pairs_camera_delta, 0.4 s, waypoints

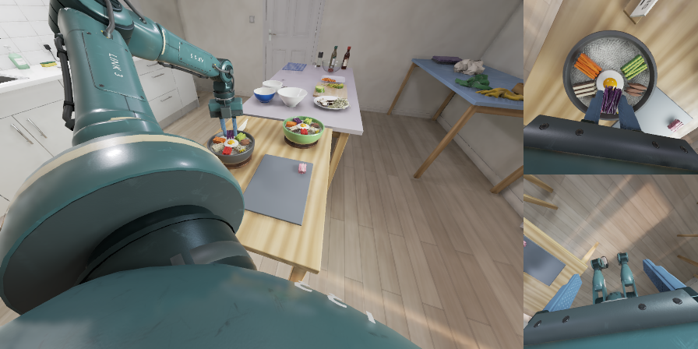R 349 24 140, 0 73 68, 60 55 -59, 110. L -120 -159 665, 2 73 68, 99 -9 8, 27. Base. Head 53 43. Camera 463, 0 -73 -68

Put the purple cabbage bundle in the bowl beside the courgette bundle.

R: position x=+0 y=+0 z=+0 | L: position x=-21 y=-28 z=+59 rotation rx=+0.4 ry=-7.4 rz=-6.4 grip=-1 | base forward=+0 left=+0 turn_left=+0.0
